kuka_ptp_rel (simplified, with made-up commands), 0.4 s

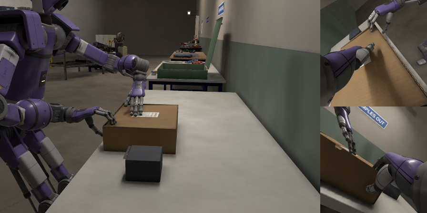R joints 26 52 -72 128 -67 -73 100, 373 -142 881, 73 1 -69, 69 0 73, 60, tips 15 9 125, 21 85 126, 4 85 125, -13 85 122. L joints 74 38 -62 99 79 -71 -35, 455 69 900, 0 11 -99, -8 99 11, 26, tips 55 -104 74, 26 -137 105, 7 -153 103, -15 -140 103. Torso joints 467. Base. Camera 686 -1186 1251, -9 96 -25, 100 9 1

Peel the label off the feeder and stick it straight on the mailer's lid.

R: GRIP(45.4)
R: SET_index({index_x 0.0, index_y -0.4, index_z -1.1})
L: PTP_REL {A1 1.17, A2 -1.84, A3 0.32, A4 -4.39, A5 0.91, A6 -0.50, A7 -2.61}
L: GRIP(24.1)
